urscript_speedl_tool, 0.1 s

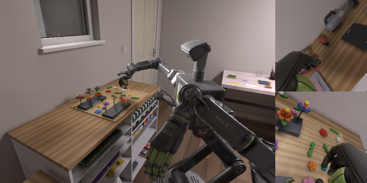R -114 509 1239, 1 100 0, -63 0 77, 13, tips 17 27 106, 18 67 108, 7 43 74, -10 41 66, -21 39 59. L 76 400 381, 0 100 0, 70 0 71, 96, tips 15 12 123, 21 -106 124, 4 -106 125, -13 -107 122, -28 -104 102. Base. Camera 637, 0 40 92, 100 -1 0

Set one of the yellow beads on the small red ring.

speedl(in_tool([-0.162, 0.110, 0.111, -0.03, 0.06, -0.48]), a=5) # right
rq_move(221) # right
set_thumb([0.000, 0.000, 0.000]) # right
set_index([0.000, 0.000, 0.000]) # right
set_middle([0.000, 0.000, 0.000]) # right
set_ring([0.000, 0.000, 0.000]) # right
set_little([0.000, 0.000, 0.000]) # right
speedl(in_tool([0.000, 0.000, 0.000, 0.00, 0.00, 0.00]), a=5) # left
rq_move(0) # left
set_thumb([0.000, 0.000, 0.000]) # left
set_index([0.000, 0.000, 0.000]) # left
set_middle([0.000, 0.000, 0.000]) # left
set_ring([0.000, 0.000, 0.000]) # left
set_little([0.000, 0.000, 0.000]) # left
set_base([0.000, 0.000, 0.00])
